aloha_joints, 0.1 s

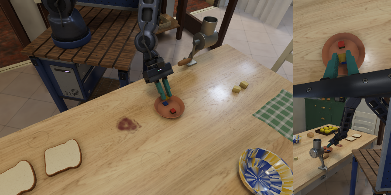R joints -107 45 -46 134 -14 -28 -129, 432 478 61, 48 48 -73, 71 -71 0, 19. Camera 939 499 604, -65 -13 -75, -21 98 2
[-1.873, 0.786, -0.795, 2.338, -0.239, -0.481, -2.246, 0.17]

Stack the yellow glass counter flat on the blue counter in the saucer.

[-1.871, 0.807, -0.788, 2.336, -0.229, -0.495, -2.242, 0.10]
